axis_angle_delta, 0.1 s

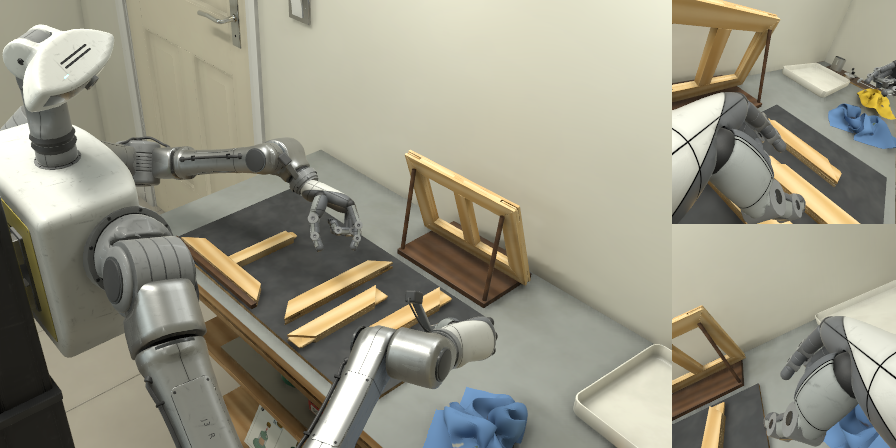R 521 -423 180, 43 70 -57, 85 -53 0, 26, tips 14 21 134, 16 80 135, 7 47 80, -11 43 71. L 556 -56 133, -48 -63 -61, -80 60 0, 34, tips 13 -16 134, 16 -86 135, 7 -47 81, -11 -43 71. Base. Camera -292 -1088 1089, 53 64 -56, 77 -63 0

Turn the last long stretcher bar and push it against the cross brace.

right position: 0.0 0.0 0.0; gripper: 2.7; thumb: 0.0 0.0 0.0; index: 0.0 0.0 0.0; middle: 0.0 0.0 0.0; ring: 0.0 0.0 0.0
left position: 0.2 0.0 -0.7; rotation: 0.05 -0.03 -1.00 9.0; gripper: 3.5; thumb: 0.0 0.0 0.0; index: 0.0 0.0 0.0; middle: 0.0 0.0 0.0; ring: 0.0 0.0 0.0
base: 0.0 0.0 0.0
